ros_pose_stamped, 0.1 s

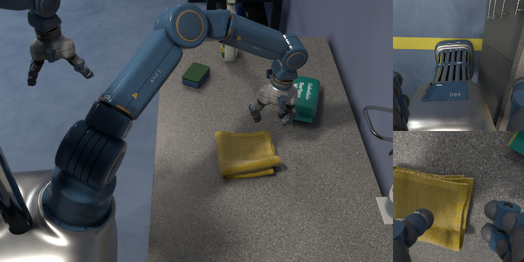R 310 -627 111, -1 13 -99, 5 -99 -13, 54, tips 0 -39 116, 15 37 118, -16 38 117. L 373 -64 260, 0 0 -100, 0 -100 0, 115, tips 0 72 116, 15 -71 117, -15 -71 117. Camera -643 -330 1036, 70 -6 -71, -10 -100 -1
right_pose: {position: {x: 0.3104, y: -0.6271, z: 0.1110}, orientation: {x: -0.998, y: -0.025, z: 0.001, w: 0.064}}
right_gripper: {position: 0.0538}
right_thumb: {thumb_x: 0.0000, thumb_y: -0.0390, thumb_z: 0.1161}
right_index: {index_x: 0.0154, index_y: 0.0371, index_z: 0.1177}
right_middle: {middle_x: -0.0156, middle_y: 0.0376, middle_z: 0.1173}
left_pose: {position: {x: 0.3733, y: -0.0639, z: 0.2603}, orientation: {x: -1.000, y: 0.000, z: 0.000, w: 0.000}}
left_gripper: {position: 0.1146}
left_thumb: {thumb_x: 0.0000, thumb_y: 0.0720, thumb_z: 0.1156}
left_index: {index_x: 0.0152, index_y: -0.0706, index_z: 0.1173}
left_middle: {middle_x: -0.0152, middle_y: -0.0706, middle_z: 0.1173}

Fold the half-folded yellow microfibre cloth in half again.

right_pose: {position: {x: 0.3219, y: -0.6261, z: 0.1227}, orientation: {x: -0.999, y: -0.025, z: 0.003, w: 0.020}}
right_gripper: {position: 0.0537}
right_thumb: {thumb_x: 0.0000, thumb_y: -0.0386, thumb_z: 0.1160}
right_index: {index_x: 0.0154, index_y: 0.0372, index_z: 0.1176}
right_middle: {middle_x: -0.0155, middle_y: 0.0378, middle_z: 0.1172}
left_pose: {position: {x: 0.3732, y: -0.0642, z: 0.2602}, orientation: {x: -1.000, y: 0.000, z: 0.000, w: 0.000}}
